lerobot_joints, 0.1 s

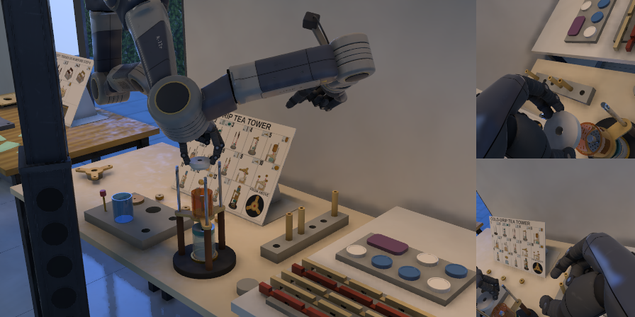R joints 78 51 -59 75 104 -105 -21, 384 -323 471, -44 63 -64, 82 57 0, 13, tips 15 27 124, 16 67 125, 6 43 74, -10 40 66, -21 39 59. L joints -41 0 -39 102 -34 -87 64, 239 -93 287, 0 1 -100, -98 21 0, 45, tips 15 -14 124, 25 -74 126, 6 -74 125, -10 -43 56, -22 -42 51. Torso joints 811. Base. Camera -110 -1365 772, 31 89 -35, 94 -34 -2
{"right_j1.pos": 78.5, "right_j2.pos": 51.0, "right_j3.pos": -59.1, "right_j4.pos": 74.9, "right_j5.pos": 104.1, "right_j6.pos": -105.5, "right_j7.pos": -21.1, "right_grip.pos": 14, "right_thumb_x.pos": 15.4, "right_thumb_y.pos": 26.8, "right_thumb_z.pos": 124.1, "right_index_x.pos": 15.6, "right_index_y.pos": 67.1, "right_index_z.pos": 125.2, "right_middle_x.pos": 6.2, "right_middle_y.pos": 43.0, "right_middle_z.pos": 73.9, "right_ring_x.pos": -9.7, "right_ring_y.pos": 40.3, "right_ring_z.pos": 66.1, "right_little_x.pos": -21.5, "right_little_y.pos": 38.8, "right_little_z.pos": 59.3, "left_j1.pos": -40.7, "left_j2.pos": -0.1, "left_j3.pos": -38.8, "left_j4.pos": 102.3, "left_j5.pos": -34.2, "left_j6.pos": -87.0, "left_j7.pos": 64.1, "left_grip.pos": 47, "left_thumb_x.pos": 15.2, "left_thumb_y.pos": -14.3, "left_thumb_z.pos": 124.4, "left_index_x.pos": 24.5, "left_index_y.pos": -74.2, "left_index_z.pos": 125.5, "left_middle_x.pos": 6.3, "left_middle_y.pos": -74.0, "left_middle_z.pos": 125.1, "left_ring_x.pos": -9.9, "left_ring_y.pos": -43.1, "left_ring_z.pos": 55.8, "left_little_x.pos": -21.7, "left_little_y.pos": -41.6, "left_little_z.pos": 51.3, "t1.pos": 810.6, "forward.pos": 0.0, "left.pos": 0.0, "turn_left.pos": 0.0}

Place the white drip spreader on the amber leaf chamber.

{"right_j1.pos": 78.5, "right_j2.pos": 50.9, "right_j3.pos": -59.1, "right_j4.pos": 74.9, "right_j5.pos": 104.1, "right_j6.pos": -105.5, "right_j7.pos": -21.1, "right_grip.pos": 14, "right_thumb_x.pos": 15.3, "right_thumb_y.pos": 27.1, "right_thumb_z.pos": 124.1, "right_index_x.pos": 15.5, "right_index_y.pos": 66.1, "right_index_z.pos": 125.3, "right_middle_x.pos": 6.1, "right_middle_y.pos": 43.1, "right_middle_z.pos": 74.2, "right_ring_x.pos": -9.7, "right_ring_y.pos": 40.5, "right_ring_z.pos": 66.0, "right_little_x.pos": -21.3, "right_little_y.pos": 38.8, "right_little_z.pos": 59.4, "left_j1.pos": -40.3, "left_j2.pos": -2.0, "left_j3.pos": -38.4, "left_j4.pos": 96.0, "left_j5.pos": -35.5, "left_j6.pos": -79.9, "left_j7.pos": 68.0, "left_grip.pos": 32, "left_thumb_x.pos": 16.0, "left_thumb_y.pos": -29.7, "left_thumb_z.pos": 122.4, "left_index_x.pos": 23.5, "left_index_y.pos": -66.7, "left_index_z.pos": 124.4, "left_middle_x.pos": 6.1, "left_middle_y.pos": -66.2, "left_middle_z.pos": 123.0, "left_ring_x.pos": -10.0, "left_ring_y.pos": -43.4, "left_ring_z.pos": 55.5, "left_little_x.pos": -21.0, "left_little_y.pos": -40.8, "left_little_z.pos": 52.0, "t1.pos": 810.6, "forward.pos": 0.0, "left.pos": 0.0, "turn_left.pos": 0.0}
